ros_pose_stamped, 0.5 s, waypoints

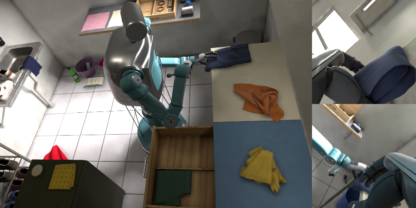R 342 -13 983, 4 19 -98, 18 96 20, 42, tips 15 18 124, 21 75 125, 4 75 125. L 495 234 811, 91 -5 -41, -41 2 -91, 96, tips 15 9 124, 21 -102 126, 4 -104 125. Base. Camera 510 -1029 2121, -25 55 -79, 97 10 -24
right_pose: {position: {x: 0.3416, y: -0.0127, z: 0.9829}, orientation: {x: 0.093, y: 0.991, z: 0.099, w: 0.011}}
right_gripper: {position: 0.0419}
right_thumb: {thumb_x: 0.0150, thumb_y: 0.0183, thumb_z: 0.1244}
right_index: {index_x: 0.0209, index_y: 0.0754, index_z: 0.1252}
right_middle: {middle_x: 0.0040, middle_y: 0.0751, middle_z: 0.1252}
left_pose: {position: {x: 0.4946, y: 0.2342, z: 0.8107}, orientation: {x: -0.581, y: 0.608, z: -0.393, w: 0.372}}
left_gripper: {position: 0.0960}
left_thumb: {thumb_x: 0.0148, thumb_y: 0.0088, thumb_z: 0.1241}
left_index: {index_x: 0.0211, index_y: -0.1016, index_z: 0.1255}
left_middle: {middle_x: 0.0041, middle_y: -0.1035, middle_z: 0.1254}
base: {forward: 0.0000, left: 0.0000, turn_left: 0.000}

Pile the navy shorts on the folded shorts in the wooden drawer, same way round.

right_pose: {position: {x: 0.3417, y: -0.0125, z: 0.9829}, orientation: {x: 0.093, y: 0.991, z: 0.099, w: 0.011}}
right_thumb: {thumb_x: 0.0150, thumb_y: 0.0185, thumb_z: 0.1244}
right_middle: {middle_x: 0.0040, middle_y: 0.0756, middle_z: 0.1251}
left_pose: {position: {x: 0.4824, y: 0.2343, z: 0.8168}, orientation: {x: -0.581, y: 0.608, z: -0.393, w: 0.372}}
left_gripper: {position: 0.0858}
left_thumb: {thumb_x: 0.0148, thumb_y: 0.0022, thumb_z: 0.1241}
left_index: {index_x: 0.0211, index_y: -0.0960, index_z: 0.1253}
left_middle: {middle_x: 0.0041, middle_y: -0.0954, middle_z: 0.1254}
base: {forward: 0.0001, left: 0.0001, turn_left: 0.000}
